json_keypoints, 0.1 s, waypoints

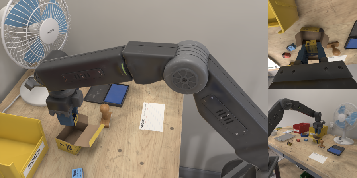R 446 297 111, 0 0 -100, 72 -69 0, 28. Camera -88 435 664, 62 -42 -66, -57 -82 -1
{"arm": {"points": [445.3, 296.9, 230.8, 428.1, 313.8, 110.8, 463.1, 280.5, 110.8]}}

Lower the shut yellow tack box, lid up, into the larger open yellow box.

{"arm": {"points": [444.6, 296.4, 231.6, 428.2, 312.5, 111.6, 461.5, 280.9, 111.6]}}
